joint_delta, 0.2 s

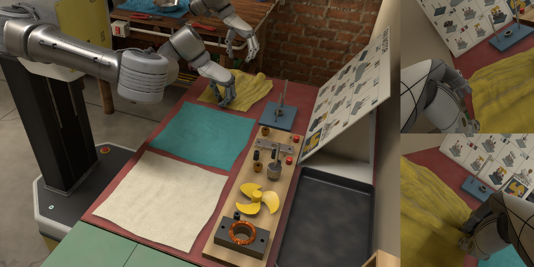R joints 86 25 -92 119 41 -88 120, 544 102 19, 3 6 -100, 100 0 3, 0, tips 18 44 133, 24 59 135, 6 62 135, -11 55 131. L joints 54 90 -68 141 42 -59 83, 536 307 78, 3 -7 -100, -100 0 -3, 48, tips 13 -19 134, 25 -83 135, 6 -83 135, -11 -84 131. Torso joints 560. Base. Camera 855 -846 677, -29 72 -63, 92 38 1

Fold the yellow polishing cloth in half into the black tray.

R500500500500500500500499t501517493i498489495m499494497r500500500 L501487499488499497497501t500500500i500500500m500501500r500500500 B500500500
